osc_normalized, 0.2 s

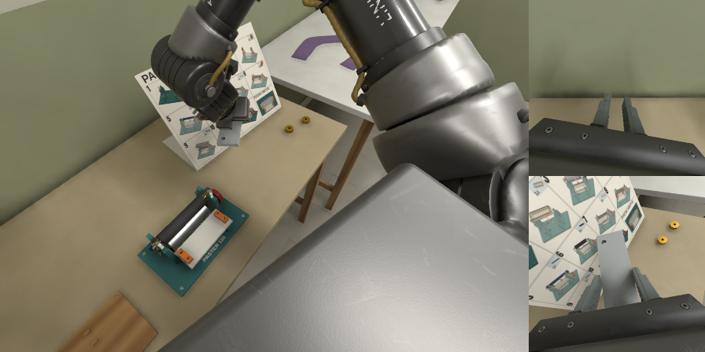R 561 -267 973, 49 -40 -77, -63 -78 0, 53. L 616 422 990, 81 7 -58, 9 -100 0, 21. Base. Camera 109 -43 1393, 47 -35 -81, -59 -80 0

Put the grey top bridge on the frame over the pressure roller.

[0.046, 0.090, 0.041, -0.008, 0.006, 0.220, 0.21, 0.000, 0.000, 0.000, 0.000, 0.000, 0.000, 0.62, 0.000, 0.000, 0.000]
